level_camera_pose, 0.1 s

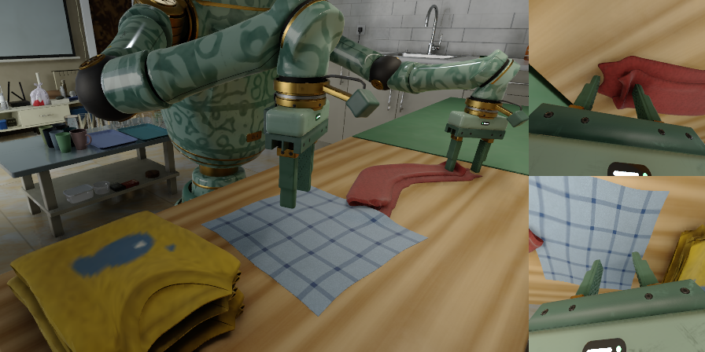R 47 208 450, 0 100 0, -43 0 -90, 50. L 462 286 762, -8 100 -1, -99 -8 -11, 55. Base. Camera 1083, 0 38 92, 100 -1 0
R512552362500600500457500410050 L615572440492600499401492489055 B500500500

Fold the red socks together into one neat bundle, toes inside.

L615573440493600499401493489055
